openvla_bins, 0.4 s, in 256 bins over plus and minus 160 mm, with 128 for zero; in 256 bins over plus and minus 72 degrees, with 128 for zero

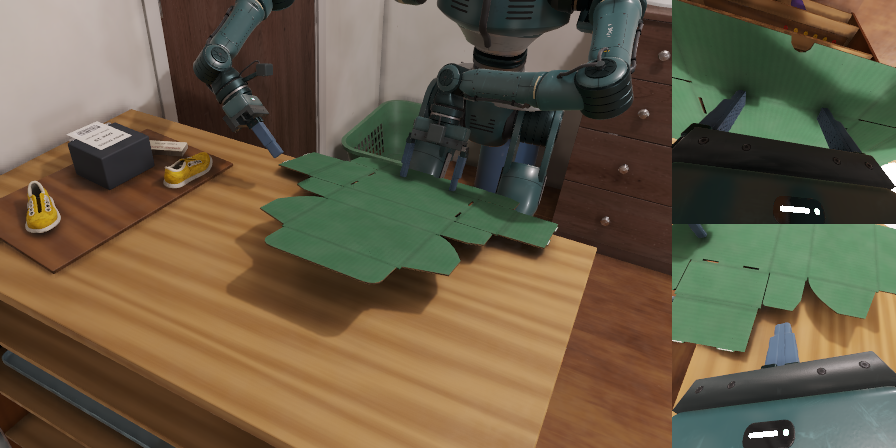R -120 -146 1148, 59 81 5, -15 17 -97, 0. L 197 -98 1236, -24 95 20, 87 30 -38, 101. Base. Camera 653, 1 -80 -59

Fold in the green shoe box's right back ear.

137 167 142 132 138 122 0 128 128 128 128 128 128 234 128 128 128
